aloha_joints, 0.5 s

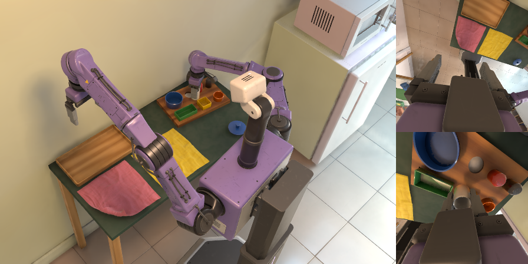R joints 85 59 91 81 -58 -106 34, 563 -377 98, -1 0 -100, 37 -93 -1, 39. L joints 153 6 7 39 55 -153 64, 518 276 544, 0 0 -100, 0 -100 0, 94. Torso joints 706. Base. Camera -324 854 1672, 36 -52 -78, -77 -63 7
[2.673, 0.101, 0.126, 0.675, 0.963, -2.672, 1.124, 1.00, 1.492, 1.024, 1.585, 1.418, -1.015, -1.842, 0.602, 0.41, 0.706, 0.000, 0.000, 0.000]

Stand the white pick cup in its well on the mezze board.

[2.673, 0.101, 0.126, 0.676, 0.965, -2.674, 1.127, 1.00, 1.445, 0.810, 1.597, 0.994, -1.057, -1.778, 0.220, 0.30, 0.705, 0.000, 0.000, 0.000]
